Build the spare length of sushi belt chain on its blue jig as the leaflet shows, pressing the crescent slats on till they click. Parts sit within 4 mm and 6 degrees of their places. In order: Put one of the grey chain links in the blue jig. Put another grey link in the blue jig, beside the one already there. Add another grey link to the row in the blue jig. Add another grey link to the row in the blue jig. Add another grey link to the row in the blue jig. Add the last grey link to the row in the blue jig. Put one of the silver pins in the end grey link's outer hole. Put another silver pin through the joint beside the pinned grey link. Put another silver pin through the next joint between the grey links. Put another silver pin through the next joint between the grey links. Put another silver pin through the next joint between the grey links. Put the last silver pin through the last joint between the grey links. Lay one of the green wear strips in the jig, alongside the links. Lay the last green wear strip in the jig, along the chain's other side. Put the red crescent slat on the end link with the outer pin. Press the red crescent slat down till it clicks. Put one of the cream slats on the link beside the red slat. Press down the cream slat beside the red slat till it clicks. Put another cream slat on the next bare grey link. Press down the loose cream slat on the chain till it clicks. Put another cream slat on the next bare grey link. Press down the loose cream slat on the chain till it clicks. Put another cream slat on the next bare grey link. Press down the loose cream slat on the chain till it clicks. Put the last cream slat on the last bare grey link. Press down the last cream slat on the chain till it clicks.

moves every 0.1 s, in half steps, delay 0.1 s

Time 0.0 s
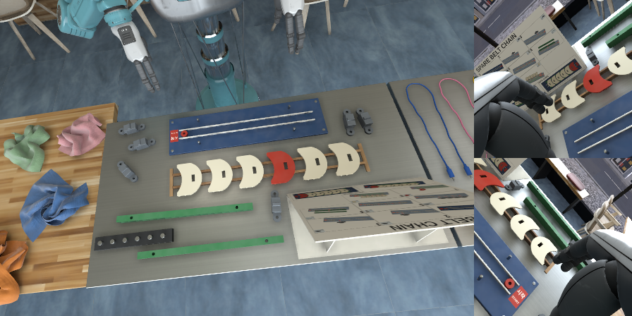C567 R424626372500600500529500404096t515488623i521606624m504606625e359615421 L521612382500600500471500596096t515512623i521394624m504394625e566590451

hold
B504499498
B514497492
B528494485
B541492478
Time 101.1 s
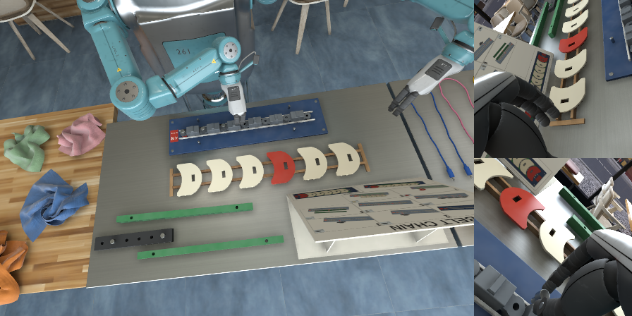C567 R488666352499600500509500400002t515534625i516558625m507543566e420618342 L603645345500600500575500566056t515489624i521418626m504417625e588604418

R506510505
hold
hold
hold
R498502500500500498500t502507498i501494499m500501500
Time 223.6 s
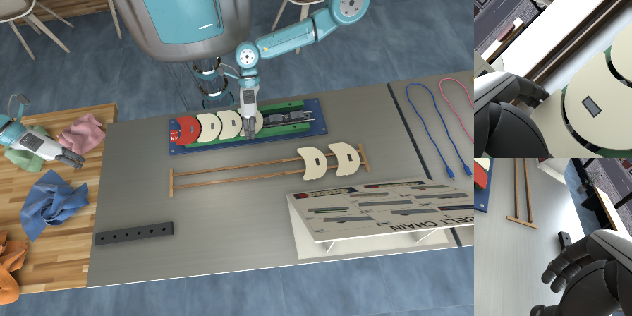C567 R363645313500600500586500449027t515526624i523568625m506568625e324568385 L492674354498600501492499600096t515518620i522386620m504388623e560606396

hold
Li499500500m500499499
L500498500
L503484494
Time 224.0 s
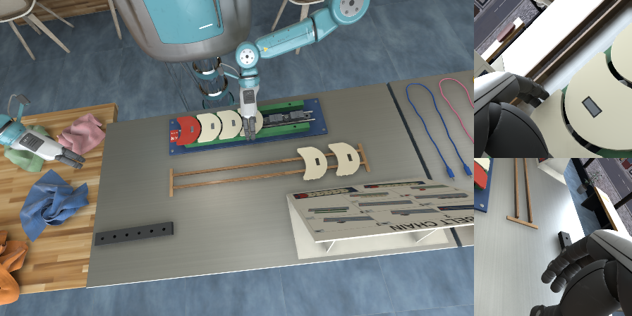C567 R363645313500600500586500449027t515526624i523568625m506568625e324568385 L492674354497600501492499600096t515520619i521385619m504385621e560606396

L505468484
L512472457500500498500e504476478
L519486429498498496500e497476470
L521506426e493486473
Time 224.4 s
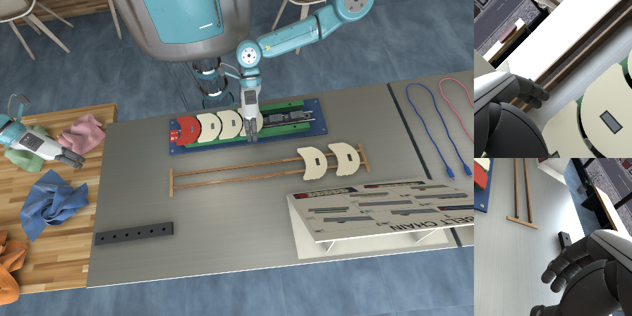C567 R363645313500600500586500449027t515526624i523568625m506568625e324568385 L494669347498600501491499600096t515520619i521386619m504385621e561604394

L518522441500498498500
L511528467
L503526486
L502528498
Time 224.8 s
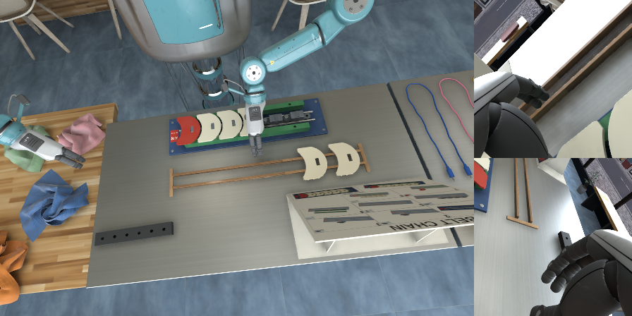C567 R363645313500600500586500449027t515526624i523568625m506568625e324568385 L497673337500600501490499600096t514523617i521386619m504385621e559602390

L504536502
L504536502
L506534505492500497500t502495502
Lt503494502
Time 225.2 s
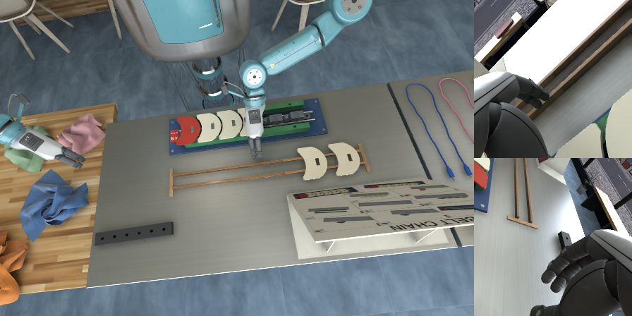C567 R362645313500600500586500449027t515526624i523568625m506568625e324568385 L496674336499600505491495599096t513524617i521386619m504385621e558602389

Lt504493502
L508530505
L508524505t506492503
L508510503t507492503
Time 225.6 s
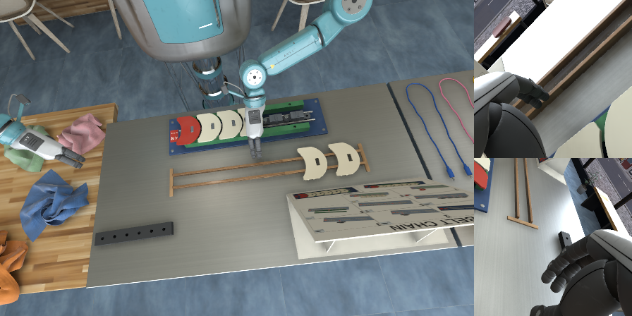C567 R362645313500600500586500449027t515526624i523568625m506568625e324568385 L496674337499600506491494599096t514523617i521386619m504385621e559602389

L508494501
L506474499t506492502
L517460490e520478504
L546456476t498501500
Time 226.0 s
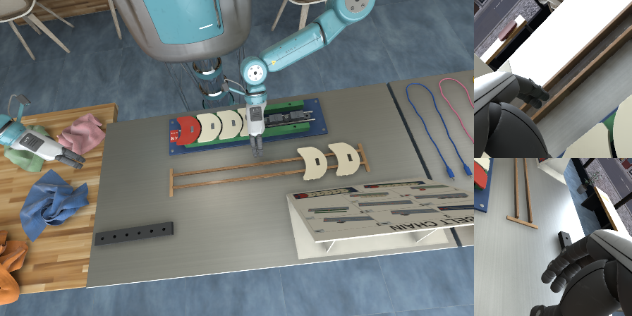C567 R363645313500600500586500449027t515526624i523568625m506568625e324568385 L499669336500600501491499600096t521515619i521386619m504385621e561600390

L578466461t496505499
L599482449t495505499
L608494444
L612500444e531460517
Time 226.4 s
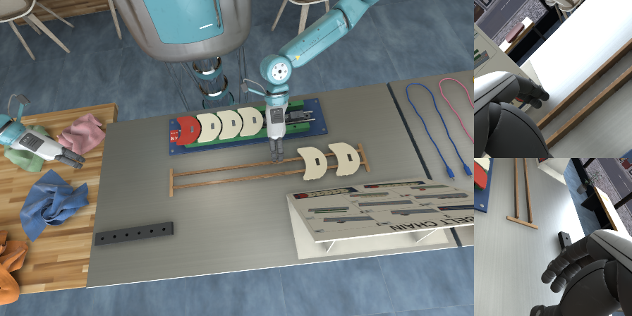C567 R363645313500600500586500449027t515526624i523568625m506568625e324568385 L518664326500600500491500600096t516520618i521386619m504385621e570592394

L608504444
L601514447
L584528458
L555542473
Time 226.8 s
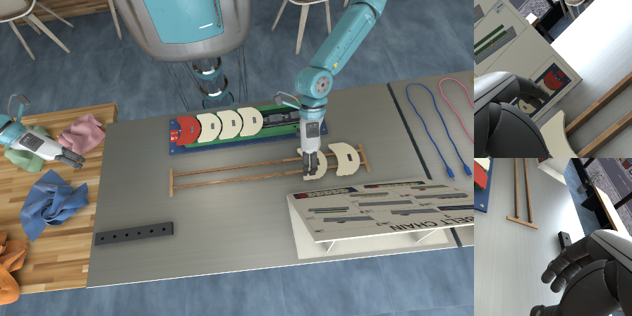C567 R363645313500600500586500449027t515526624i523568625m506568625e324568385 L539667316500600500491500600096t515520618i521386619m504385621e572587395

L525544486
L509526495
hold
L500500500
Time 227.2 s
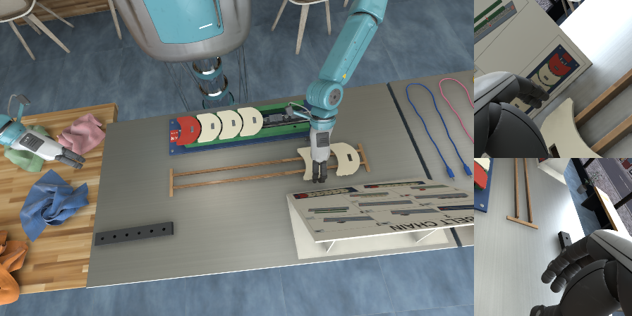C567 R363645313500600500586500449027t515526624i523568625m506568625e324568385 L542673314500600500491500600096t515520618i521386619m504385621e571589394

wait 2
L500506500
L500514502
L500522502
L500526500
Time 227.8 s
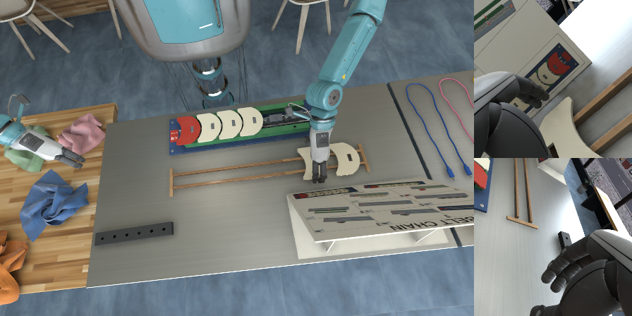C567 R363645313500600500586500449027t515526624i523568625m506568625e324568385 L542675314500600500491500600096t515520618i521386619m504385621e570591394

L498524500
L500520500
hold
hold
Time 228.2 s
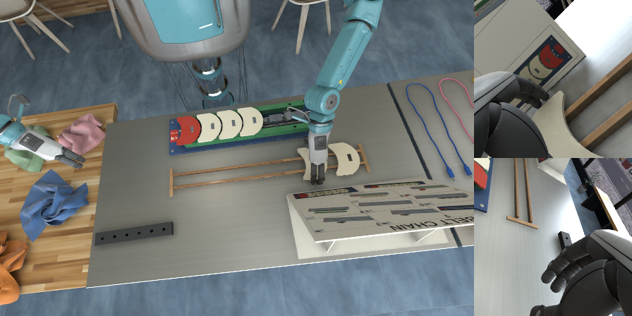C567 R363645313500600500586500449027t515526624i523568625m506568625e324568385 L542679314500600500491500600096t515520618i521386619m504385621e568593394

L500500500
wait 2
Lt500496503i500506503m500505503
Lt500495503m500506503
Lt500494503i500506503m500506503
Lt500495502i500499499m500505502
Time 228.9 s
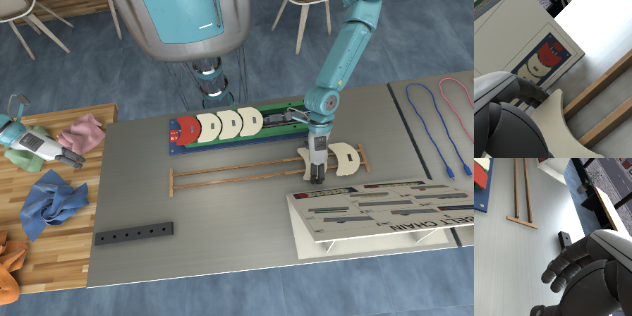C567 R363645313500600500586500449027t515526624i523568625m506568625e324568385 L542680314500600500491500600096t515517621i521390622m504390623e568593394

Lt500499500m500505502
Lt500498500i500502501m499500500
Lt500494502i500505503m500501500
Lt500490503i500507503m500503500
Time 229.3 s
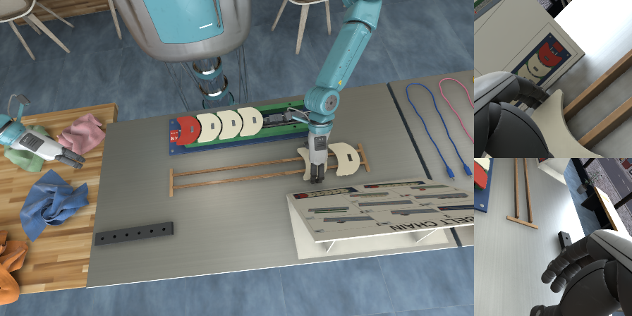C567 R363645313500600500586500449027t515526624i523568625m506568625e324568385 L542680314500600500491500600096t515517621i521389621m504392625e568593394

Lt500489503i500507502
L500502500t500489503i500508502m500505501
L500500500
L500494500
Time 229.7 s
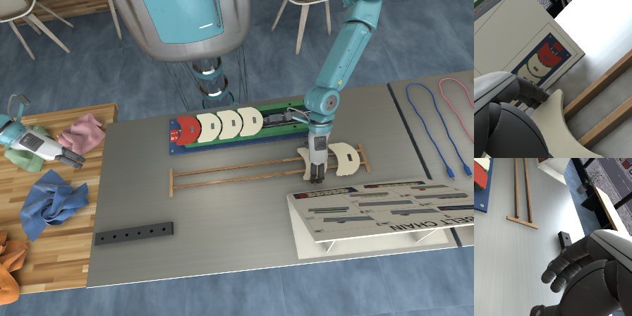C567 R363645313500600500586500449027t515526624i523568625m506568625e324568385 L542680314500600500491500600096t515515621i521391622m504392624e568593394

L500482500
L498466500
L493450507e520470506
L484438525
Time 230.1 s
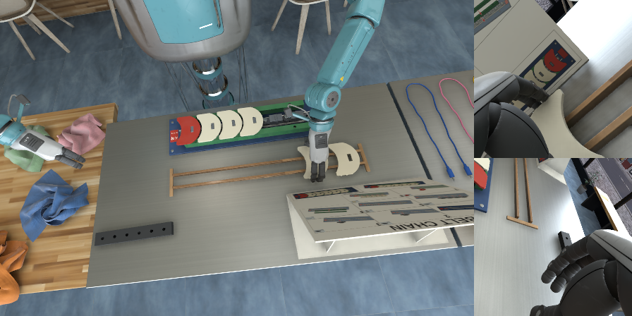C567 R363645313500600500586500449027t515526624i523568625m506568625e324568385 L541673314500600500491500600096t515515622i521391622m504392624e571590395

L468440543
L454460562
L445482575
L440496579
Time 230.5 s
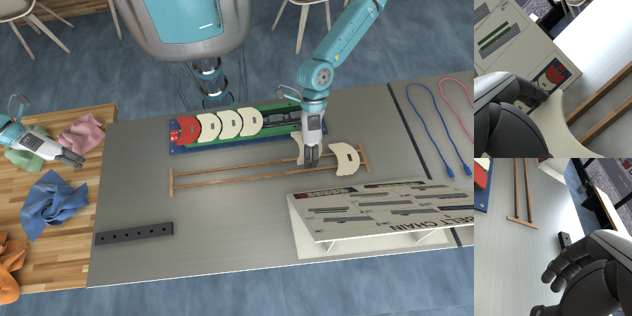C567 R363645313500600500586500449027t515526624i523568625m506568625e324568385 L534664324500600499491501600096t515514622i521391622m504392624e575586399

L438500581
L438502581e501512512
L438502581
L440506579
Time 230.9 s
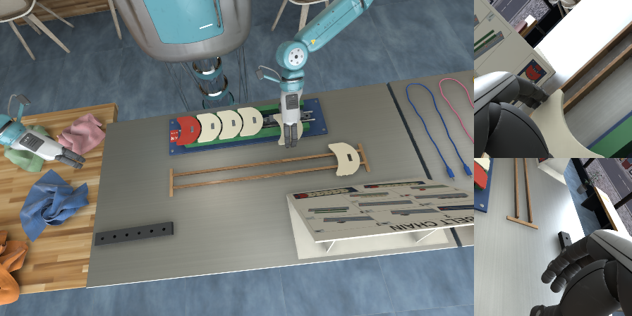C567 R363645313500600500586500449027t515526624i523568625m506568625e324568385 L520664343500600499491501600096t515514622i521391622m504392624e576589404

L447516569
L461530551
L475534532
L489522515
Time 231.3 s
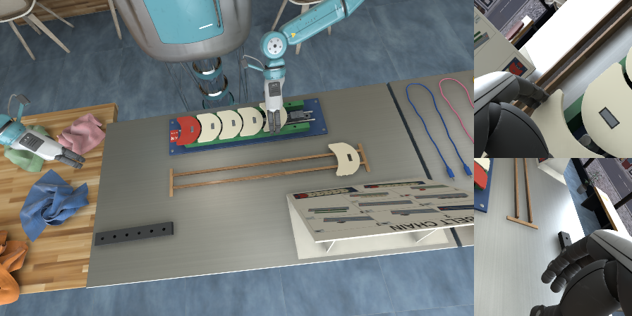C567 R363645313500600500586500449027t515526624i523568625m506568625e324568385 L511669355500600499491501600096t515514622i521391622m504392624e573596406

hold
hold
L502504500502500502500
L504510498
L504514498502500502500
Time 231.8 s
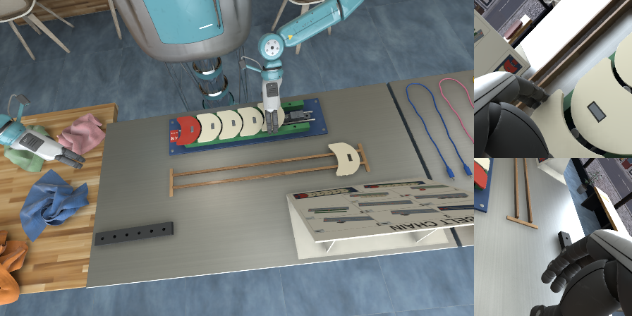C567 R363645313500600500586500449027t515526624i523568625m506568625e324568385 L511670355500600500491500600096t515514622i521391622m504392624e573597406

L502512500
L500510500
L500510500
hold
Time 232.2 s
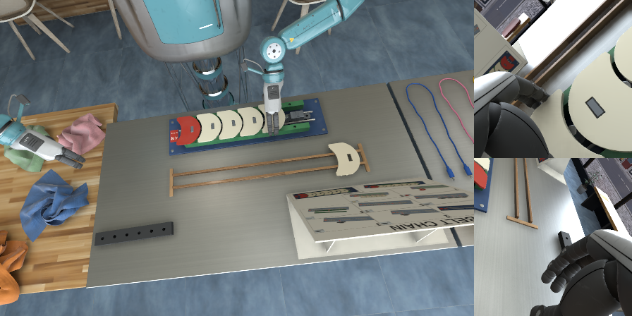C567 R363645313500600500586500449027t515526624i523568625m506568625e324568385 L511673355499600501491499600096t515514622i521391622m504392624e573597406

L500504502
hold
Lt499491502i499507503m501505501
L500502500
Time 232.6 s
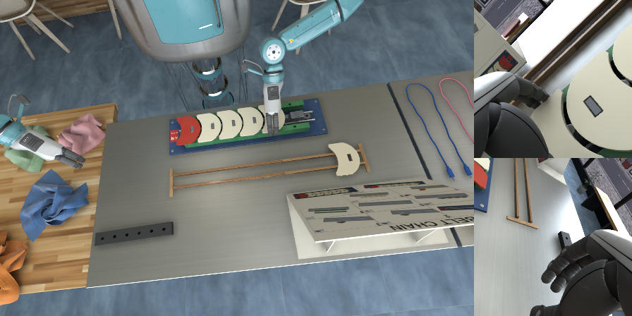C567 R363645313500600500586500449027t515526624i523568625m506568625e324568385 L511674355499600501491499600096t515515622i521391622m504392624e572598406

Lt499495501i500504501m500503500
Lt500501500i500501500m499500500
Lt500501499i500500499m500499499
Lt500502499i500499499m500499499
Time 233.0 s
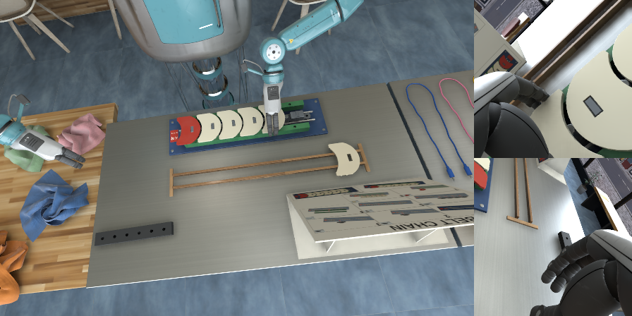C567 R363645313500600500586500449027t515526624i523568625m506568625e324568385 L511674355499600501491499600096t515515622i521390622m504391624e572598406

Lt500501499i500498499m500498499
Lt500503498i500497498m500497498
Lt500503498i500497498m500497498
Lt500503498i500498499m500496498
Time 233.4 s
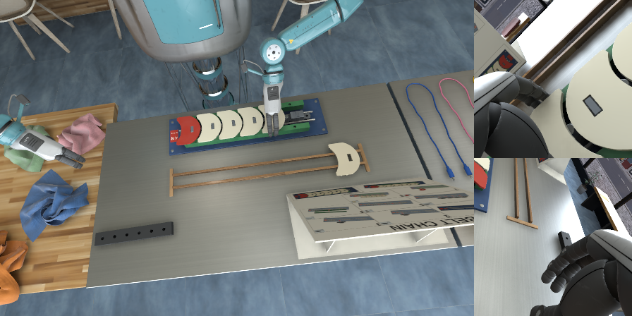C567 R363645313500600500586500449027t515526624i523568625m506568625e324568385 L511674355499600501491499600096t515518620i521388620m504389623e572598406

hold
hold
L502490496
L503470490
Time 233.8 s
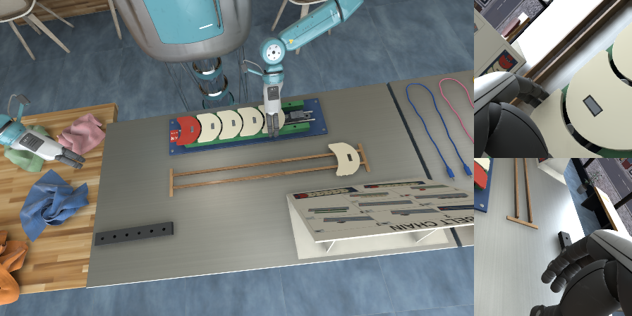C567 R363645313500600500586500449027t515526624i523568625m506568625e324568385 L511674355499600501491499600096t515521618i521385619m504385621e573597406

L509466467498500500500e505478484
L518482435498500498500e499480472
L523502424
L520518436
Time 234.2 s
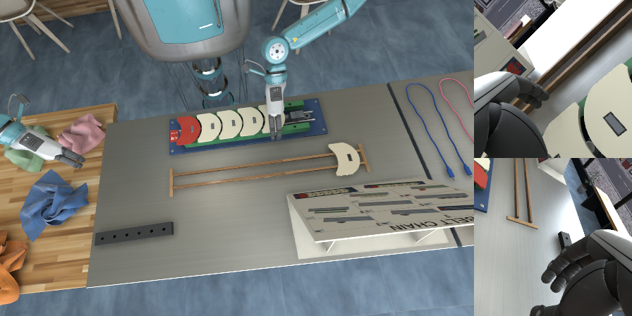C567 R363645313500600500586500449027t515526624i523568625m506568625e324568385 L514669346500600500491500600096t515521618i521386619m504385621e572594402

L514526459
L506526482
L502528496
L502536500
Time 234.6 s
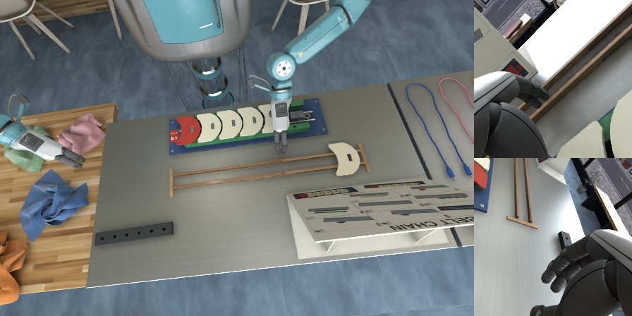C567 R362645313500600500586500449027t515526624i523568625m506568625e324567385 L516673339499600501491499600096t515523617i521386619m504385621e571595399

L504538500496500498500t501496501
Lt502495502
Lt503494502
Lt505494502
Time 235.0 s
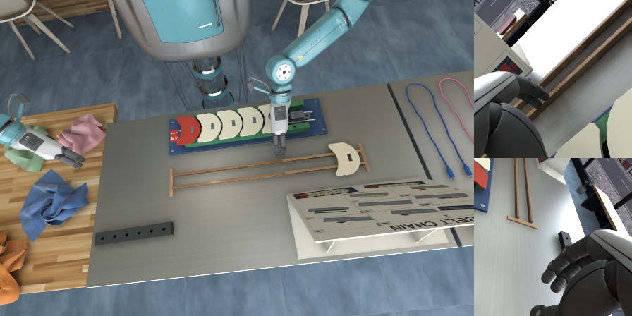C567 R362645313500600500586500449027t515526624i523568625m506568625e324568385 L515674338499600505491495599096t513524617i521386619m504385621e570595398

Lt505493503
L508528505t505492503
L506516505
L506500503t505491503
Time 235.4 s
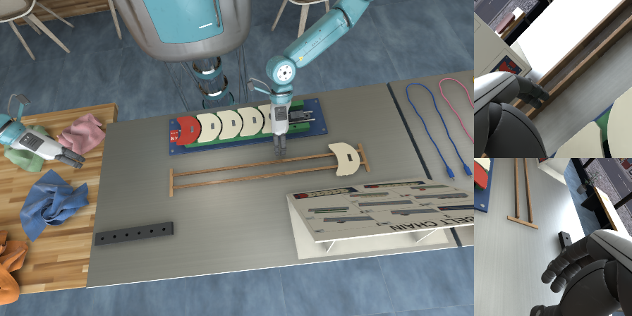C567 R362645313500600500586500449027t515526624i523568625m506568625e324568385 L516674339499600506491494599096t515523617i521386619m504385621e570595398

L506484501t505491502
L508470497t504492502
L529460489t501497501e523470512
L557458475t498504500e529456515
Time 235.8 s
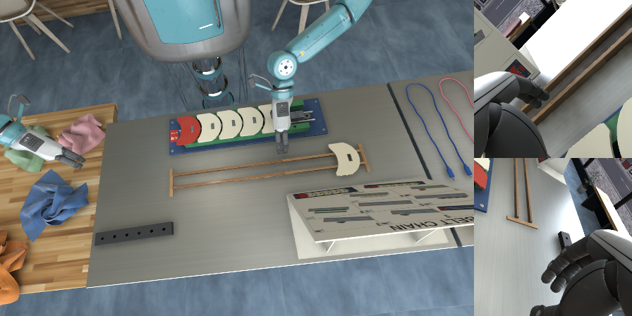C567 R363645313500600500586500449027t515526624i523568625m506568625e324568385 L517669338500600501491499600096t520515619i521386619m504385621e572594400

L584472464t496505499e530454521
L598488457t496504499
L605496456
L607498454
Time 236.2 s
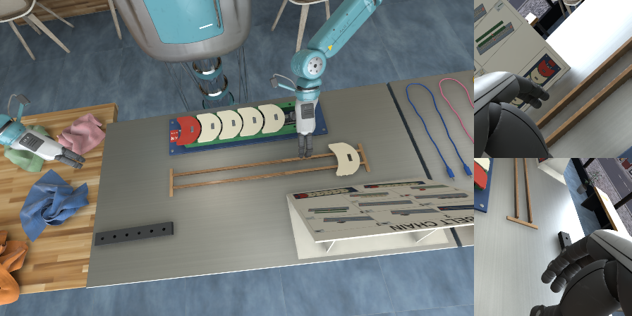C567 R363645313500600500586500449027t515526624i523568625m506568625e324568385 L535665330500600500491500600096t516520619i521386619m504385621e577585403

L607500454t500501500
L607502454500498500500
L598514457
L584526464
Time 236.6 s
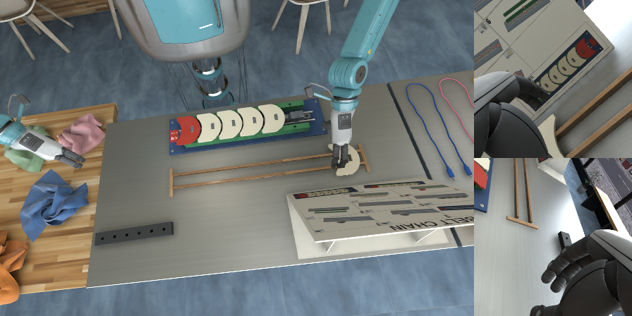C567 R363645313500600500586500449027t515526624i523568625m506568625e324568385 L560665320500600500490500600096t515521618i521386619m504385621e579581403

L556540477e485512470
L529544487e484514476
L511530495
L502512500
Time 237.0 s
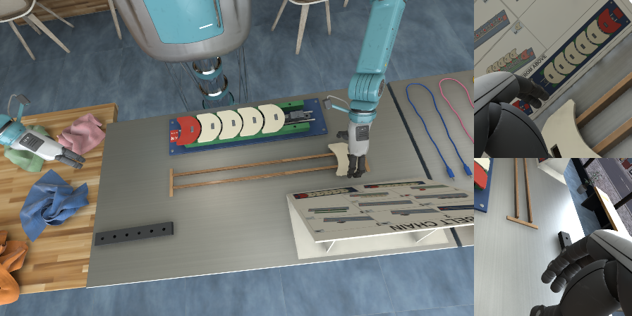C567 R363645313500600500586500449027t515526624i523568625m506568625e324568385 L568673316500600500490500600096t515521618i521386619m504385621e576583399

hold
hold
L500508500
L500518500500502500500
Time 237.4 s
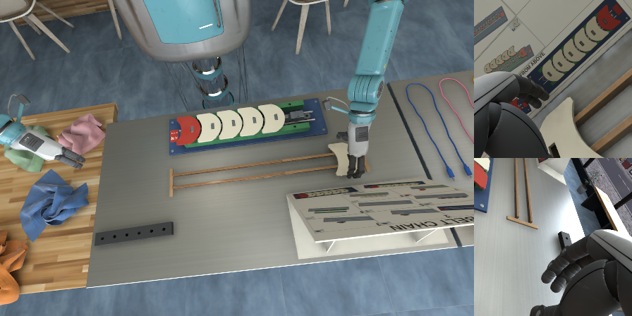C567 R363645313500600500586500449027t515526624i523568625m506568625e324568385 L568674316500600500490500600096t515521618i521386619m504385621e576584399

L498524500
L498526500
L500522500
L500518500
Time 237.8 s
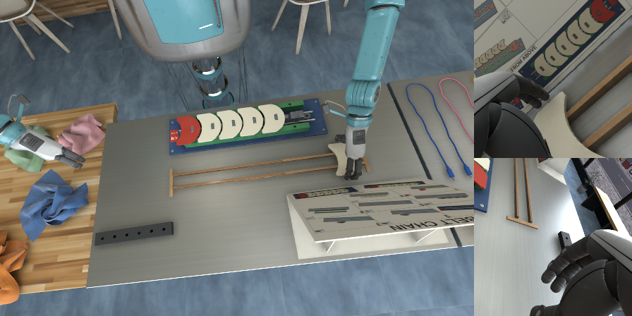C567 R363645313500600500586500449027t515526624i523568625m506568625e324568385 L568679316500600500491500600096t515521618i521386619m504385621e574587397

hold
hold
hold
Lt500494503i500505503m500506503
hold
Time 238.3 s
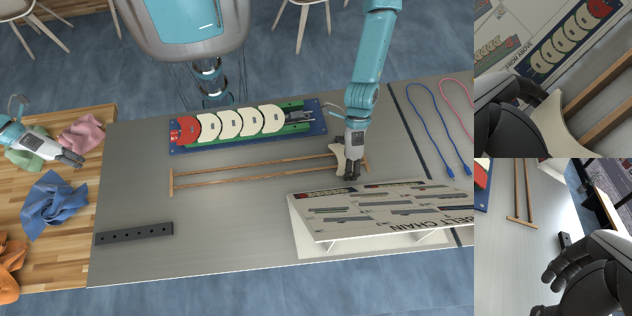C567 R363645313500600500586500449027t515526624i523568625m506568625e324568385 L568680316500600500491500600096t515520619i521386620m504386621e573587397

Lt500494503i500505503m500506503
Lt500496502i500502501m500505502
Lt500501499i500501500m500505502
L500502500t500498500i500504501m500501500
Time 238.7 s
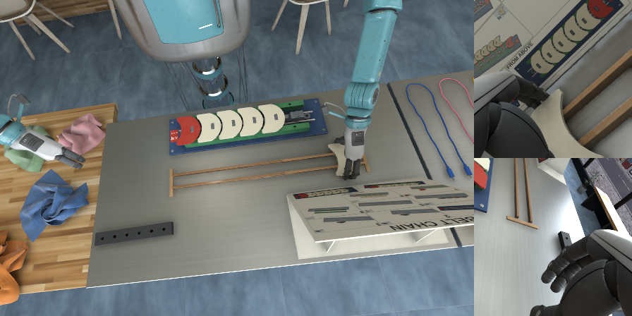C567 R363645313500600500586500449027t515526624i523568625m506568625e324568385 L568680316500600500491500600096t515517621i521389622m504392625e573587397

Lt500494502i500506503
Lt500489503i500507503m500501500
Lt500488503i500508502m500502500
Li499509503m500503501
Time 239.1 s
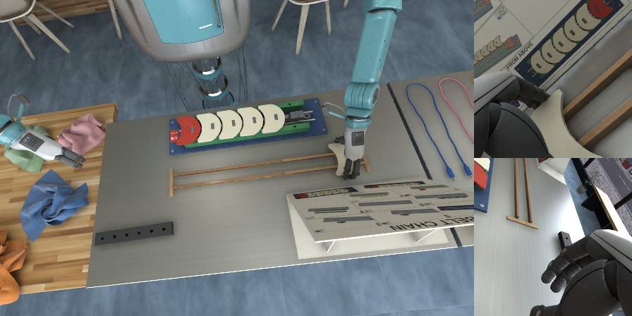C567 R363645313500600500586500449027t515526624i523568625m506568625e324568385 L568680316500600500491500600096t515514621i522390622m504392624e573587397

L500498498m500504501
L500492498i499510504m500505501
L500478500t500492502i500511504
L498456502
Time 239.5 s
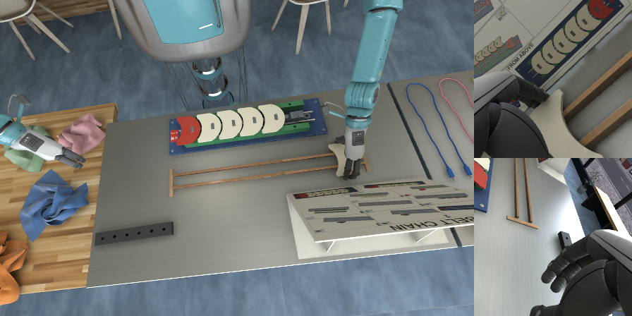C567 R363645313500600500586500449027t515526624i523568625m506568625e324568385 L568678316500600500491500600096t515514622i521389622m504392624e574586398

L487442513
L471436531
L453446550
L440470565
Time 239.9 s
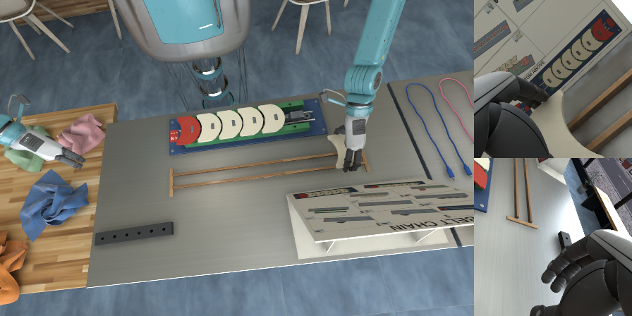C567 R363645313500600500586500449027t515526624i523568625m506568625e324568385 L562666322500600500491500600096t515514622i522390622m504392624e580580406

L431490576
L426498577
L426500577
L426502577e504500520
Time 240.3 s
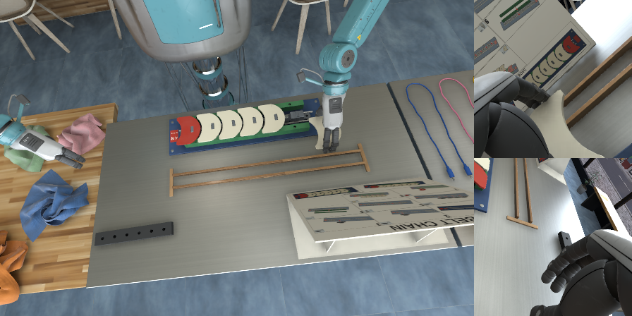C567 R363645313500600500586500449027t515526624i523568625m506568625e324568385 L547664338500600500491500600096t515514622i522390622m504392624e582580414

L428504578e503502514
L429506576
L440518565
L455532546
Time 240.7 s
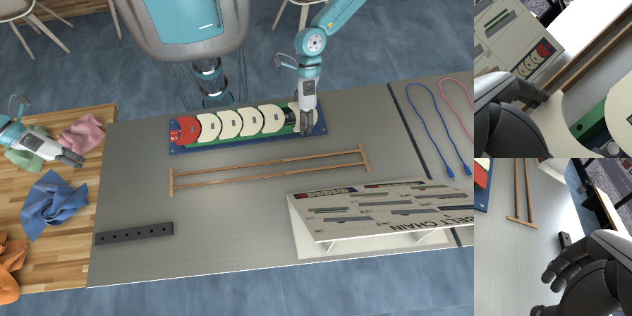C567 R363645313500600500586500449027t515526624i523568625m506568625e324568385 L534665352500600500491500600096t515514622i522390622m504392624e583581417

L473532528
L489518511
hold
hold
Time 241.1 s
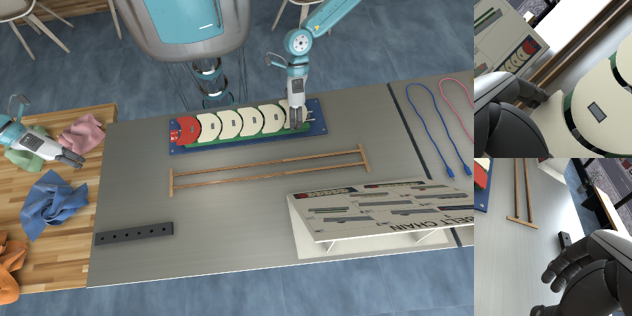C567 R363645313500600500586500449027t515526624i523568625m506568625e324568385 L530670357500600500491500600096t515514622i522390622m504392624e581585416

L500500500500498500500
hold
hold
L504506502499500508500
L508510503496500516500
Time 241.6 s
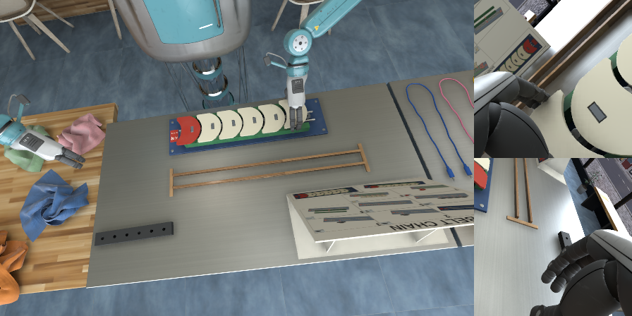C567 R363645313500600500586500449027t515526624i523568625m506568625e324568385 L529670357499600500490500600096t515514622i522390622m504392624e581585417

L506512503497500512500
L502512500
L498512498500500502500t498491502m501504501
L500512500
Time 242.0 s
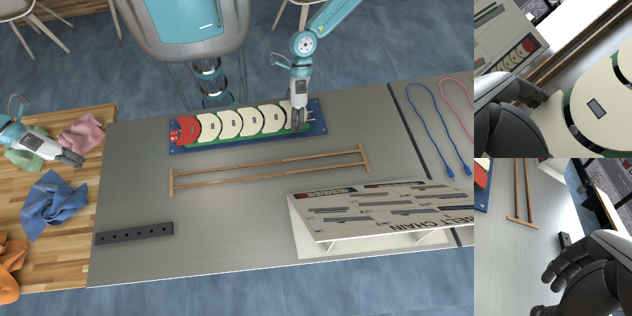C567 R363645313500600500586500449027t515526624i523568625m506568625e324568385 L530673357493600498490501599096t515514622i522390622m504392624e581585418

hold
hold
hold
L500494502
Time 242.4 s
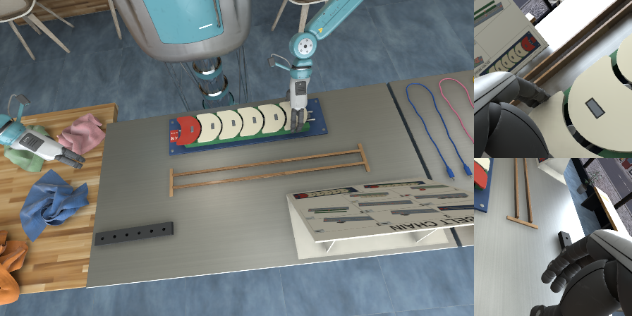C567 R363645313500600500586500449027t515526624i523568625m506568625e324568385 L530673357492600498490501599096t515514622i522390622m505391624e581585418

L500484502
L500486502t501491502i499510503m500506501
hold
hold
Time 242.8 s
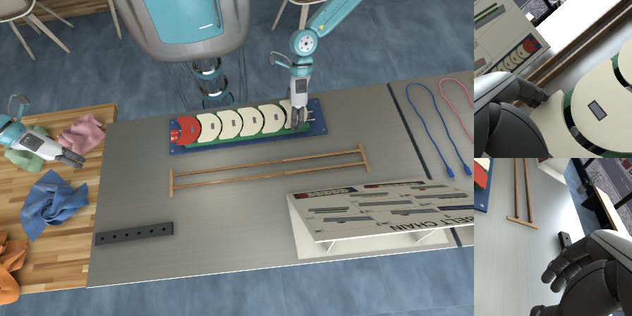C567 R363645313500600500586500449027t515526624i523568625m506568625e324568385 L530671358492600499490501599096t515514622i522390622m505392625e582584419

hold
L500500498
L498502498502500502500
L498506498
